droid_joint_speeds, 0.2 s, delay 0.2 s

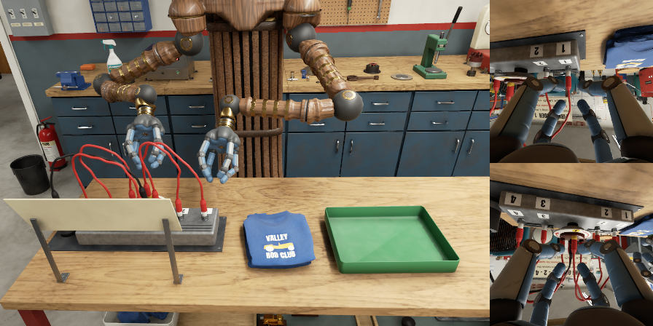R joints 94 67 -103 142 26 -57 1, 646 -338 197, 82 13 -55, 26 78 57, 42, tips 0 -31 179, 31 0 179, 0 31 179, -30 0 179. L joints 22 71 -101 122 11 -91 45, 688 -97 164, 82 -16 -56, -25 77 -59, 42, tips 0 31 179, 31 0 179, 0 -30 179, -30 1 179. Torso joints 358. Base. Camera 1666 49 787, -86 -4 -51, -3 100 -3

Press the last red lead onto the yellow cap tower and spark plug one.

[0.15, 0.05, -0.04, 0.09, 0.05, 0.05, -0.04, 0.79, 0.000, 0.000, 0.000, 0.000, 0.000, 0.000, 0.000, 0.000, 0.000, 0.000, 0.000, 0.000, 0.05, -0.02, -0.03, 0.14, -0.03, -0.09, 0.01, 0.79, 0.000, 0.000, 0.000, 0.000, 0.000, 0.000, 0.000, 0.000, 0.000, 0.000, 0.000, 0.000, 0.000, 0.000, 0.000, 0.00]
